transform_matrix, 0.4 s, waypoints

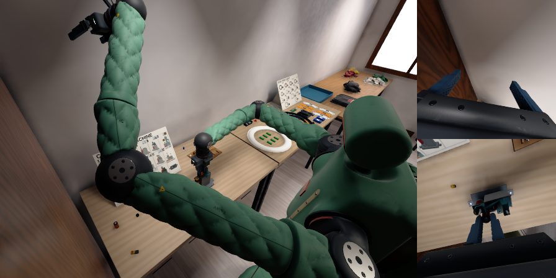R 634 -110 154, 0 0 -100, -39 -92 0, 18. L 1008 76 788, 87 18 -47, 7 -97 -24, 110. Base. Camera 297 570 950, 33 -73 -60, -89 -46 6
right matrix: 0.921 -0.389 0.001 0.634 -0.389 -0.921 -0.004 -0.110 0.003 0.003 -1.000 0.154; gripper: 0.018
left matrix: 0.493 0.070 0.867 1.008 -0.173 -0.969 0.177 0.076 0.853 -0.237 -0.465 0.788; gripper: 0.110
base: 0.000 0.000 0.000

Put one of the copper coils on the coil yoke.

right matrix: 0.928 -0.372 0.001 0.637 -0.372 -0.928 -0.003 -0.112 0.002 0.002 -1.000 0.151; gripper: 0.014
left matrix: 0.493 0.070 0.867 1.008 -0.172 -0.969 0.176 0.076 0.853 -0.236 -0.466 0.788
